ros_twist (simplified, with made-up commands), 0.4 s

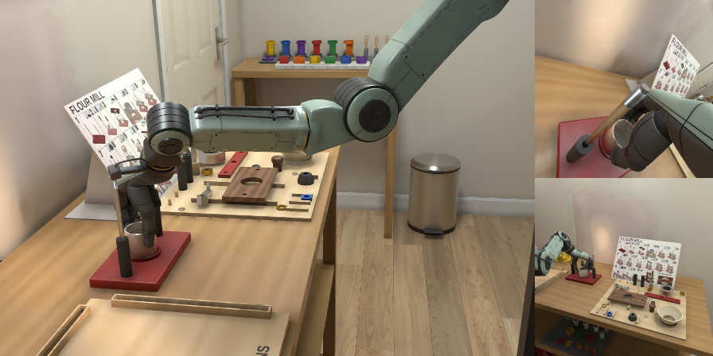R 469 574 69, 1 1 -100, 100 -7 1, 51, tips 19 22 148, 31 91 150, 9 92 149, -13 51 68. Base. Camera -524 1048 582, 73 -58 -36, -63 -77 -3

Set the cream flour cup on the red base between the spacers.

twist: {linear: {x: -0.002, y: -0.001, z: -0.004}, angular: {x: 0.00, y: 0.00, z: 0.00}}
gripper: {position: 0.052}
thumb: {thumb_x: -0.003, thumb_y: -0.034, thumb_z: 0.005}
index: {index_x: 0.002, index_y: 0.021, index_z: 0.002}
middle: {middle_x: 0.000, middle_y: 0.018, middle_z: 0.004}
ring: {ring_x: 0.000, ring_y: 0.000, ring_z: 0.000}
cmd_vel: {linear: {x: 0.000, y: 0.000}, angular: {z: 0.000}}
